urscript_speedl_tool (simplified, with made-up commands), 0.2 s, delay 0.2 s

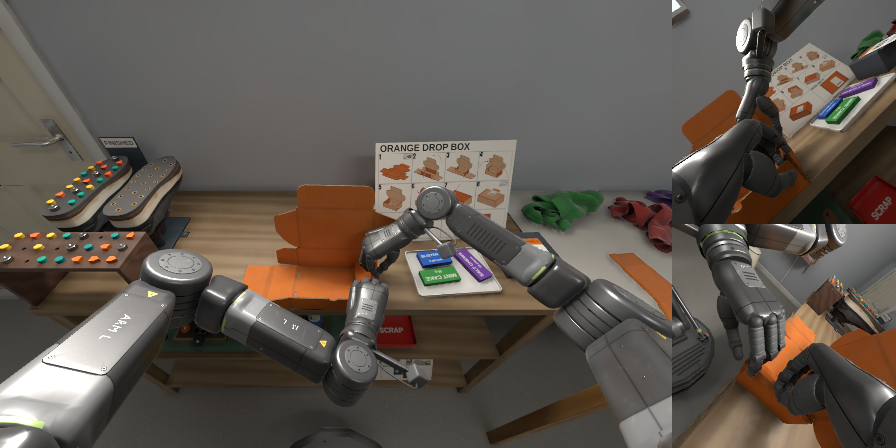R 99 522 384, -4 100 1, -99 -3 -14, 0, tips 13 40 123, 21 47 123, 4 52 125, -12 47 122, -27 49 109. L 94 539 311, 17 84 52, -25 55 -80, 19, tips 15 -29 124, 22 -71 127, 4 -56 122, -13 -64 122, -28 -66 110. Base. Head 0 42. Camera 1408, 0 69 73, 100 0 0

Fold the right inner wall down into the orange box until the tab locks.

right: speedl(in_tool([-0.002, -0.001, 0.001, 0.00, 0.00, 0.00]), a=5)
right: rq_move(255)
right: set_thumb([0.001, 0.011, -0.003])
right: set_index([0.003, -0.007, 0.000])
right: set_middle([0.000, -0.005, -0.003])
right: set_ring([0.000, 0.000, 0.000])
right: set_little([0.000, 0.000, 0.000])
left: speedl(in_tool([0.002, 0.000, 0.000, 0.00, 0.00, 0.00]), a=5)
left: rq_move(208)
left: set_thumb([0.000, 0.000, 0.000])
left: set_index([0.000, 0.000, 0.000])
left: set_middle([0.008, 0.083, -0.009])
left: set_ring([0.000, 0.000, 0.000])
left: set_little([0.000, 0.000, 0.000])
set_base([0.000, 0.000, 0.00])
set_head([0.00, 0.00])
